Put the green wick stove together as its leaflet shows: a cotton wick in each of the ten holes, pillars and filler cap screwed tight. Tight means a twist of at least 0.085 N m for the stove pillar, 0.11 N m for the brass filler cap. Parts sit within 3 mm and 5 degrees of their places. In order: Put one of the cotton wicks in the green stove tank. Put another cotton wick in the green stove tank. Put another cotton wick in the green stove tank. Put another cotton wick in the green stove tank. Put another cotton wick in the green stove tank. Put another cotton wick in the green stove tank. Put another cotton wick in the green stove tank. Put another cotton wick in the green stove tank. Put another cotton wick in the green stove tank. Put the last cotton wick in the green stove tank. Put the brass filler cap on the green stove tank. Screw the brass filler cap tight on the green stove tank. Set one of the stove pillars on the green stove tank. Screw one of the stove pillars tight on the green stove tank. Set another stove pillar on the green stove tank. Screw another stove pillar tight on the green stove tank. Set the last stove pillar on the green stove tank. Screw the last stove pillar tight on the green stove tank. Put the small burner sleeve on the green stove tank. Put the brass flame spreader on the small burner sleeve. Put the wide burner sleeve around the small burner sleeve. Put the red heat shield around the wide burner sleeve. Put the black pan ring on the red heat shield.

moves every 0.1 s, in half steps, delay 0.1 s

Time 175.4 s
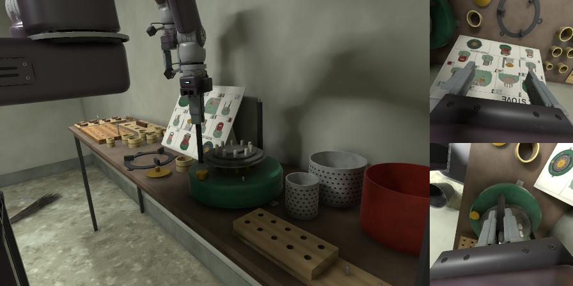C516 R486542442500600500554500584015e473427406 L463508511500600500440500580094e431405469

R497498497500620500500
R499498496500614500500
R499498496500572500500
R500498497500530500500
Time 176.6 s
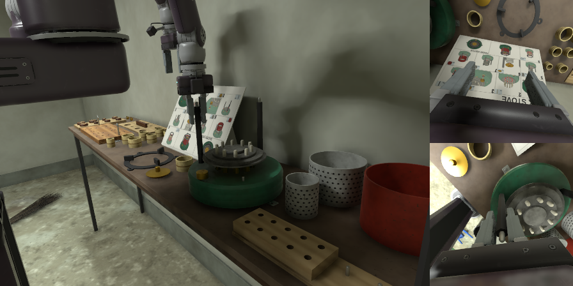C516 R486542442500600500597500524023e473427406 L463508511500600500440500580094e431405469

R500500497500406500500
R500500497500382500500e499506496 Le503502500
R500498497501376502500
R500498497501376502500
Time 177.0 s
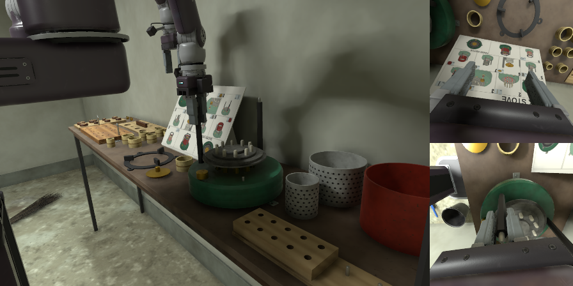C516 R486542442500600500561500579023e472427405 L463508511500600500440500580094e431405469

R500498497500376500500
R499498498500378500500
R499498498500376500500
R500498497500376500500
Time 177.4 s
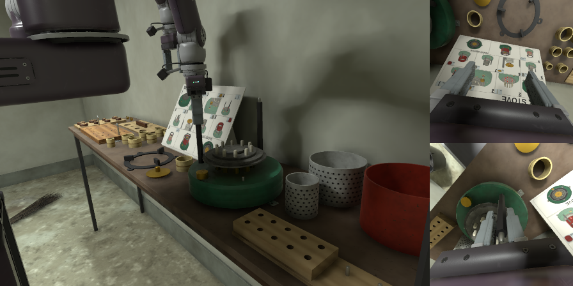C516 R486542442500600500477500597023e472427405 L463508511500600500440500580094e431405469

R499498496500376500500
R499498496498376501500
R500498497498374501500
R500500497500376500500
